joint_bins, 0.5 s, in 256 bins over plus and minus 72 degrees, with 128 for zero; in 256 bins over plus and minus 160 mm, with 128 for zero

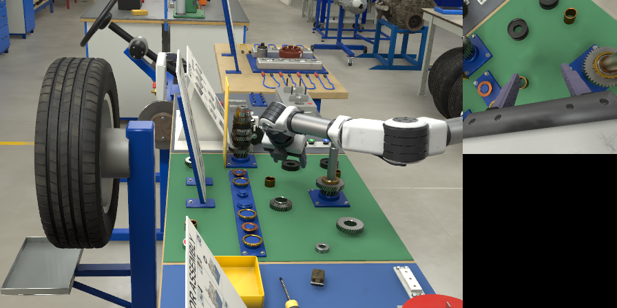R joints -32 91 98 88 50 67 74, 724 -235 96, -31 -56 -77, -87 48 0, 72. Torso joints 684. Base. Camera 1024 1284 748, -8 -92 -38, -100 7 4

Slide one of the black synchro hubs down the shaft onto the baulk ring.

152 128 132 121 132 115 112 166 128 128 128 128
